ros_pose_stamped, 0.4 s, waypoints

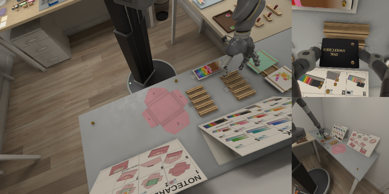R 624 -17 879, 29 -21 -93, 56 83 -1, 68, tips 0 -47 176, 30 108 169, 0 44 178, -30 109 169. Base. Camera 562 -574 1516, -35 26 -90, 81 57 -16
pose: {position: {x: 0.6238, y: -0.0175, z: 0.8793}, orientation: {x: 0.286, y: 0.940, z: -0.061, w: 0.175}}
gripper: {position: 0.0678}
thumb: {thumb_x: 0.0000, thumb_y: -0.0474, thumb_z: 0.1761}
index: {index_x: 0.0303, index_y: 0.1079, index_z: 0.1692}
middle: {middle_x: 0.0000, middle_y: 0.0436, middle_z: 0.1780}
ring: {ring_x: -0.0303, ring_y: 0.1085, ring_z: 0.1687}
base: {forward: 0.0000, left: 0.0000, turn_left: 0.000}

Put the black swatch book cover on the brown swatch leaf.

pose: {position: {x: 0.5882, y: -0.0044, z: 0.8841}, orientation: {x: 0.295, y: 0.955, z: -0.006, w: -0.027}}
gripper: {position: 0.0528}
thumb: {thumb_x: 0.0000, thumb_y: -0.0443, thumb_z: 0.1759}
index: {index_x: 0.0303, index_y: 0.1080, index_z: 0.1689}
middle: {middle_x: 0.0000, middle_y: 0.0390, middle_z: 0.1777}
ring: {ring_x: -0.0303, ring_y: 0.1093, ring_z: 0.1684}
base: {forward: 0.0002, left: 0.0000, turn_left: 0.000}
